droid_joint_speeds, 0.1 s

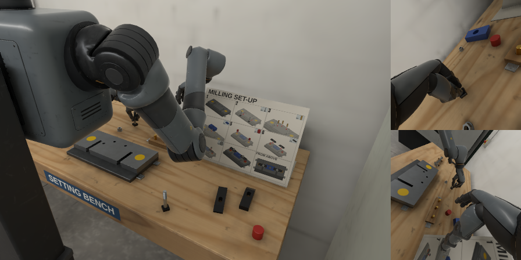R joints 22 15 -5 106 50 -98 -41, 551 -148 221, 0 0 -100, 34 94 0, 96, tips 17 -13 122, 29 106 123, 6 107 125, -18 107 121. L joints 41 49 -68 84 44 -33 29, 635 178 62, 1 1 -100, -88 47 0, 1, tips 16 -37 123, 24 -54 125, 6 -56 124, -13 -40 63. Torso joints 856. Base. Camera -319 -515 637, 82 31 -49, 37 -93 2

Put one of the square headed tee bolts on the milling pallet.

[0.00, 0.00, 0.00, 0.01, 0.00, 0.00, 0.00, 0.00, 0.000, 0.000, 0.000, 0.000, 0.000, 0.000, 0.000, 0.000, 0.000, 0.000, 0.000, 0.000, -0.55, 0.59, 0.31, 1.03, -0.56, -0.36, 0.69, 1.00, 0.000, 0.000, 0.000, 0.000, 0.000, 0.000, 0.000, 0.006, -0.010, 0.000, 0.000, -0.016, 0.000, 0.000, 0.000, 0.00]
